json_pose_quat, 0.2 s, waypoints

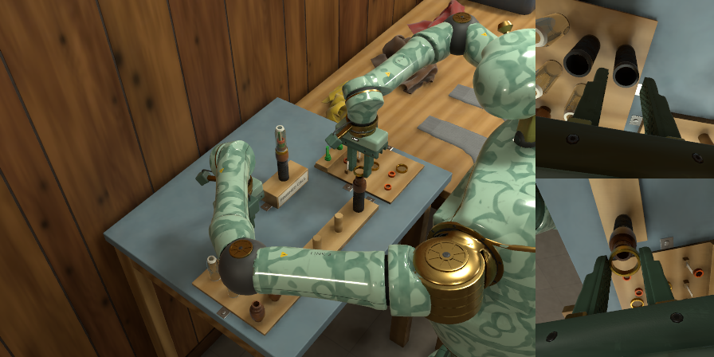R 421 -91 141, 0 0 -100, 100 0 0, 30. L 550 183 94, 0 0 -100, -2 -100 0, 34. Base. Camera -116 784 1097, 50 -52 -69, -77 -63 -8
{"right": {"position": [0.421, -0.091, 0.141], "rotation": [0.001, 0.706, 0.708, -0.002], "gripper": 0.030}, "left": {"position": [0.550, 0.183, 0.094], "rotation": [0.001, 1.000, -0.008, -0.002], "gripper": 0.034}, "base": [0.000, 0.000, 0.000]}

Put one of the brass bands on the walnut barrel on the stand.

{"right": {"position": [0.419, -0.091, 0.140], "gripper": 0.000}}
